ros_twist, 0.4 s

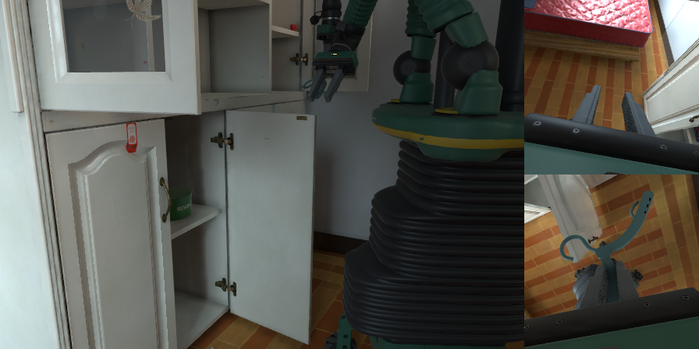R 290 -369 1062, 0 0 -100, -57 -82 0, 17. L 354 28 987, 38 61 -70, 85 -53 0, 36. Base. Camera 448 1107 1031, 5 -97 -23, -100 -5 0

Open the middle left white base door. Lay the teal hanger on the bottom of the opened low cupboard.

right_twist: {linear: {x: 0.000, y: -0.004, z: -0.001}, angular: {x: 0.01, y: 0.00, z: 0.00}}
right_gripper: {position: 0.000}
left_twist: {linear: {x: 0.000, y: -0.004, z: 0.000}, angular: {x: 0.01, y: 0.00, z: 0.00}}
left_gripper: {position: 0.036}
cmd_vel: {linear: {x: 0.167, y: 0.034}, angular: {z: 0.099}}
